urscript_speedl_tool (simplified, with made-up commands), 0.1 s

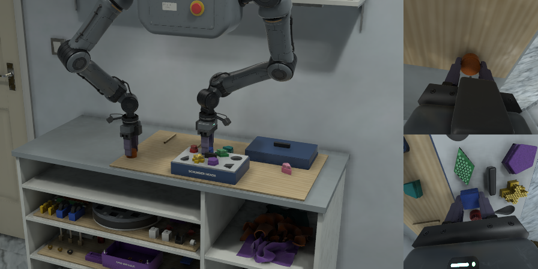R 28 847 2149, 0 100 0, -38 0 -92, 37. L -288 893 2239, 0 100 0, -38 0 -93, 43. Base. Camera 928, 0 34 94, 100 -1 0

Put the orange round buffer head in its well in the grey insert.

right: speedl(in_tool([-0.001, 0.000, 0.009, 0.00, 0.00, 0.00]), a=5)
right: rq_move(181)
left: speedl(in_tool([0.000, 0.000, 0.000, 0.00, 0.00, 0.00]), a=5)
left: rq_move(163)
set_base([0.000, 0.000, 0.00])
